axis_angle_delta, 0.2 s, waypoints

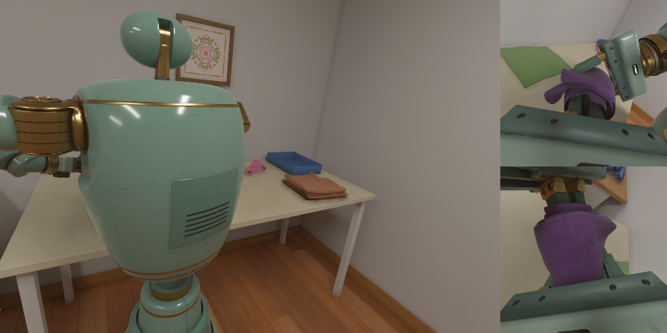R 441 63 200, 58 40 -71, 77 2 64, 54. L 425 82 222, 27 -92 -28, -93 -32 16, 8. Base. Camera -566 320 564, 64 -70 -31, -71 -70 11

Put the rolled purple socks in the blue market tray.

right position: 0.0 0.0 0.0; rotation: 0.39 -0.79 0.48 0.2
left position: 0.1 -0.4 -0.1; rotation: -0.17 -0.81 0.57 0.3; gripper: 1.0
base: 0.0 0.0 0.0
